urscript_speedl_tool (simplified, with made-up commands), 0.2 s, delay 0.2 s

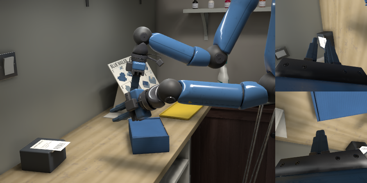R -27 349 1397, -19 98 -2, 10 0 -100, 0. L -85 367 1137, -78 45 42, 25 85 -46, 22. Base. Camera 541, -1 25 97, 100 3 0

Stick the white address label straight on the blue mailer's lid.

right: speedl(in_tool([0.000, 0.000, 0.000, 0.00, 0.00, 0.00]), a=5)
right: rq_move(255)
left: speedl(in_tool([-0.200, -0.008, 0.185, 0.17, -0.09, -0.72]), a=5)
left: rq_move(195)
set_base([0.000, 0.000, 0.00])
